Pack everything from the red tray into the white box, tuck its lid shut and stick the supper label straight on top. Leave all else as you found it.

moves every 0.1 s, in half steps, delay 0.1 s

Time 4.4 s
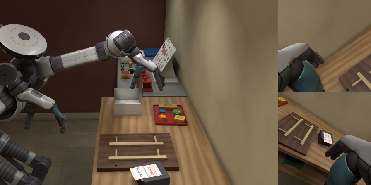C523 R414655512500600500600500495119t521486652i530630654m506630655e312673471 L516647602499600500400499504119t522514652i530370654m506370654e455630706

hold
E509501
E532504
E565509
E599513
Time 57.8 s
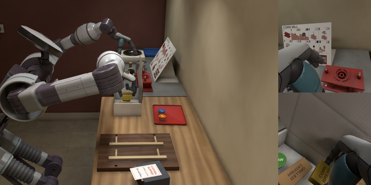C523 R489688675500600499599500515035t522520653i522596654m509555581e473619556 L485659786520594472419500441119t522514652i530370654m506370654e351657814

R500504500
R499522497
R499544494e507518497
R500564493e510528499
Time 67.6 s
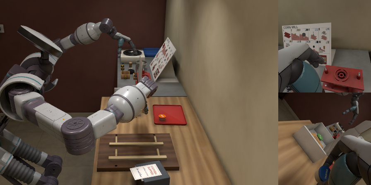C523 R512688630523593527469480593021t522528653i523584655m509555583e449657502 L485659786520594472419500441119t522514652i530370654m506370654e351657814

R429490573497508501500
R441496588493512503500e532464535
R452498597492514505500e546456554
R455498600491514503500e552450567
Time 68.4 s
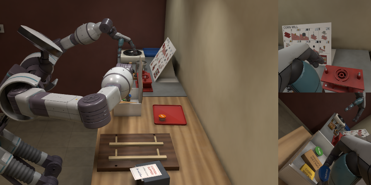C523 R488688671523597511489491599021t522528653i523584655m509555583e465637527 L485659786520594472419500441119t522514652i530370654m506370654e351657814

R473504597491514503500e541448607
R477508588491514503500
R484504573493512500500
R488502556494510501500
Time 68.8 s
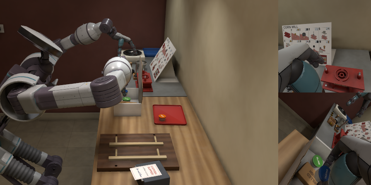C523 R484689688521598502499498600021t522528653i523584655m509555583e472629544 L485659786520594472419500441119t522514652i530370654m506370654e351657814

R492500531
hold
hold
R501500498
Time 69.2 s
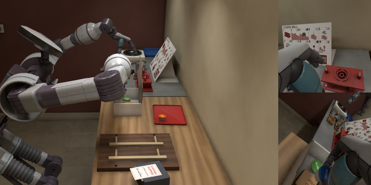C523 R482689693521598499502500600021t522528653i523584655m509555583e475626553 L485659786520594472419500441119t522514652i530370654m506370654e351657814

R500504500
R502524501e502504501
R502548501
R500562500
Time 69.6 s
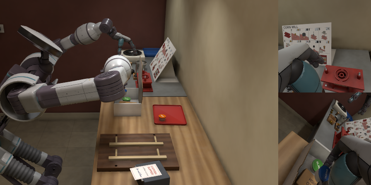C523 R483692693521598500502500600021t522528653i523584655m509555583e475626553 L485659786520594472419500441119t522514652i530370654m506370654e351657814

R500564500
R500550500e507520504
R498536499
R498518499
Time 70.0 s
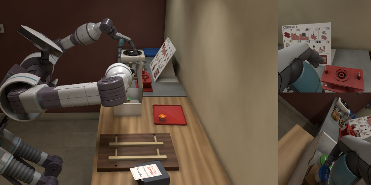C523 R483704693521598500502500600021t522528653i523584655m509555583e477633554 L485659786520594472419500441119t522514652i530370654m506370654e351657814

hold
hold
R500498500498500499500t501504500i500495499
Rt500501500i500498500
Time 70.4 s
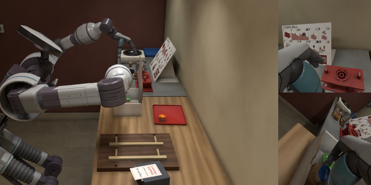C523 R483706693521598499502500600021t522528653i523584655m509555583e477633554 L485659786520594472419500441119t522514652i530370654m506370654e351657814

R500498500t500499500i500501500
hold
Ri500501500
Rt500499500i500501500
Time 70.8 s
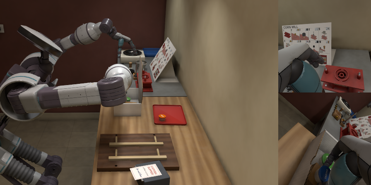C523 R483706693521598499502500600023t522526653i523585655m509555583e477633554 L485659786520594472419500441119t522514652i530370654m506370654e351657814

R500498500t500497500i500503500
R500492500t500493500i499508500m500500503
R500474496t500491500i499511500m500500506
R504454486503498499500t500490500i499511500m500500507
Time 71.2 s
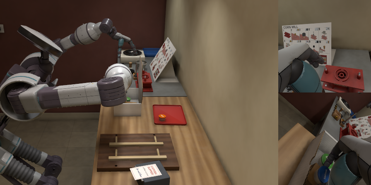C523 R483704693521598499502500600031t521522653i522591655m509554585e477633554 L485659786520594472419500441119t522514652i530370654m506370654e351657814

R509440463503496499500t500494500m499500505
R515440436503494499500t500498500m499500503e469484426
R522452414504494498500t500501500m500500502e461494406
R525466402504492498500e458516399
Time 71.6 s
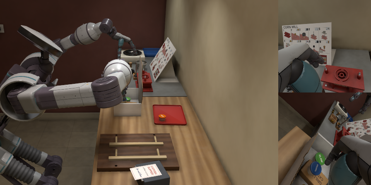C523 R485692683522597502499498600042t521515653i521600655m508554592e473630545 L485659786520594472419500441119t522514652i530370654m506370654e351657814

R528482397506492499500m500500501e454532397
R531492396504492500500e452542398
R534500396504492500500e450544408
R535504397504492500500e446544413
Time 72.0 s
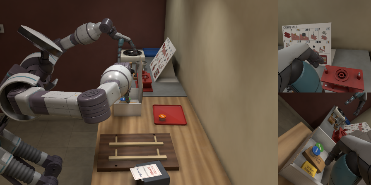C523 R491688661523597508493494600041t521516653i521600655m508554593e462635522 L485659786520594472419500441119t522514652i530370654m506370654e351657814

R539506399506494499500e445542422
R544510402504494500500e449544432
R552512405505496503500e455542445
R562514411505496503500e463538457
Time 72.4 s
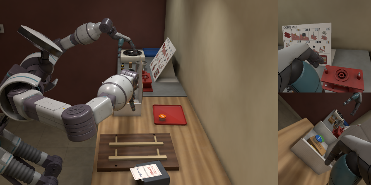C523 R501690637523596514487488599041t521516653i521600655m508554593e448647502 L485659786520594472419500441119t522514652i530370654m506370654e351657814

R578514434504498505500e486530481
R591514458501502506500e514520511
R595516499497504505500e542502541
R596512535492506505500e562490566
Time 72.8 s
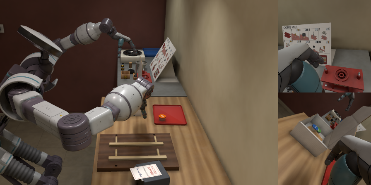C523 R516692627520597517487486598041t521516653i521600655m508554593e447652500 L485659786520594472419500441119t522514652i530370654m506370654e351657814

R588508563489506502500e574486585
R578506579487506499500e571476593
R564508582486506496500e564474593
R553510577487504494500e552476586
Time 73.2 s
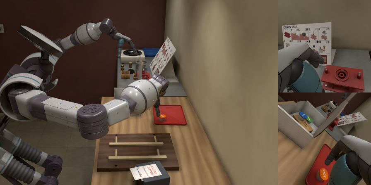C523 R534695640518598509491493599041t521516653i521600655m508554593e461650517 L485659786520594472419500441119t522514652i530370654m506370654e351657814

R538520560490502494500
R526524541492502495500
R512518522
hold
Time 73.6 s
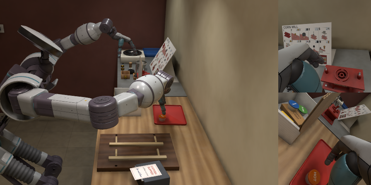C523 R542699650520598501493500600041t521516653i521600655m508554593e470647532 L485659786520594472419500441119t522514652i530370654m506370654e351657814

hold
hold
R500522500500504500500t500502500i500499500
R500546500500506500500t500505500i500496500
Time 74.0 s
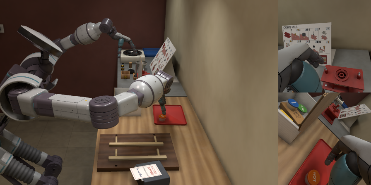C523 R542699651521598501493500600041t521516653i521600655m508554593e471647532 L485659786520594472419500441119t522514652i530370654m506370654e351657814

R500554500i500495500e499516494
R499546502t500504500i500495500
R499538502t500504500i501494500
R499530502t500504500i501493500
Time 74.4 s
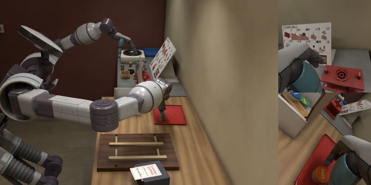C523 R542710651521598501495500600033t521521653i521595655m508554593e471650532 L485659786520594472419500441119t522514652i530370654m506370654e351657814

R500514500500502500500t500504500i501493500
R500504500t500504500i500493500
Rt500504500i500493500
Rt500504500i500493500
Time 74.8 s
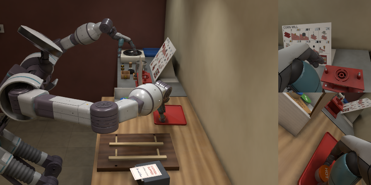C523 R542713651521598501496500600024t521526653i522586655m508554593e471652532 L485659786520594472419500441119t522514652i530370654m506370654e351657814

Rt500501500i500497500
Rt500504499i501495498m500500499
Rt501505499i501494498m500500496
Rt501507499i501493499
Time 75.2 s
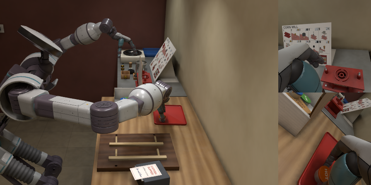C523 R542713651521598501496500600022t521526653i523583655m508554592e471652532 L485659786520594472419500441119t522514652i530370654m506370654e351657814

Ri501494499m500500496
Rt500506499m500500496
Rm500500496
hold
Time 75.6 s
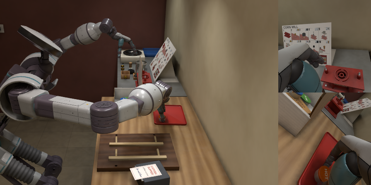C523 R542713651521598501496500600021t521527653i523582655m508555587e471652532 L485659786520594472419500441119t522514652i530370654m506370654e351657814

Rm500500497
hold
R500496500
R498478496
R492456490
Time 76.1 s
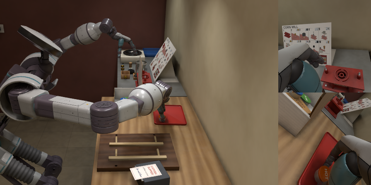C523 R542712651521598501496500600021t521527653i523582655m509555583e471652532 L485659786520594472419500441119t522514652i530370654m506370654e351657814

R478440474504500500500e480474468
R465438454508500503500e466480445
R449450434509500504500e452492424
R439466425511498505500e440506412
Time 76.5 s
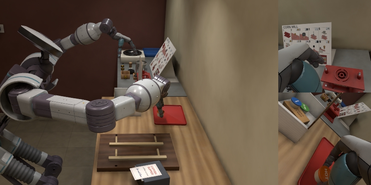C523 R536700644520598504496496600021t521527653i523582655m509555583e464648521 L485659786520594472419500441119t522514652i530370654m506370654e351657814

R432474425511498505500e438514415
R426478434509498504500e435510420
R415476450507498500500t502506499i500495499e433502426
R408472469504498498500e441496441
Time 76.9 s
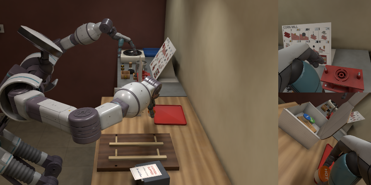C523 R521694629519597512495489599021t521527653i523582655m509555583e449649503 L485659786520594472419500441119t522514652i530370654m506370654e351657814

R410476504499498497500e466488468
R420476539495498497500e494472498
R442486572494500498500e527468532
R464492593494502498500e550468556
